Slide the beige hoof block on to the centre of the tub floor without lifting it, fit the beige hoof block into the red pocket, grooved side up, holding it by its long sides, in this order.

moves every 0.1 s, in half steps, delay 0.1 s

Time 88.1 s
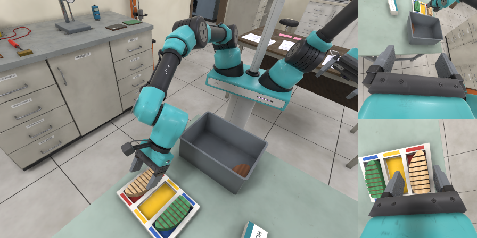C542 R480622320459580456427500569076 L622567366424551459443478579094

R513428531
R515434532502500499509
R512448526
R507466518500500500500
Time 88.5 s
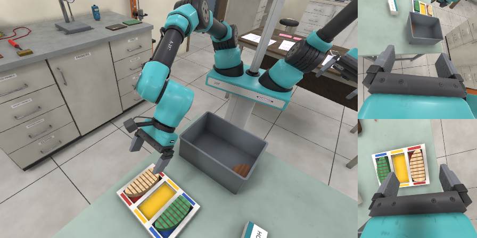C542 R483608327459580456427500569094 L622567366424551459443478579094

R504484507
R501494502
hold
R500500500
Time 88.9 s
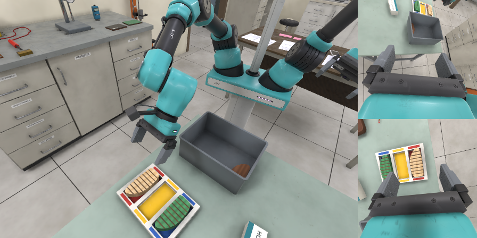C542 R483604328459580456427500569094 L622567366424551459443478579094

hold
hold
hold
hold
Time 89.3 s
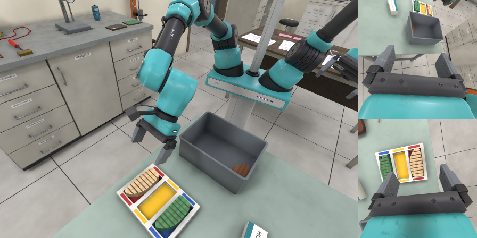C542 R483604328459580456427500569094 L622567366424551459443478579094

hold
hold
hold
hold
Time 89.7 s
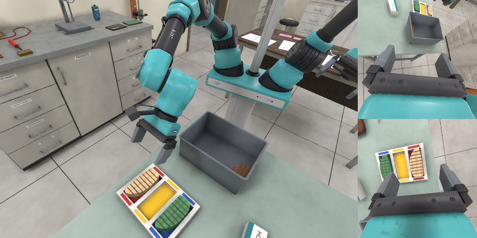C542 R483604328459580456427500569094 L622567366424551459443478579094

done
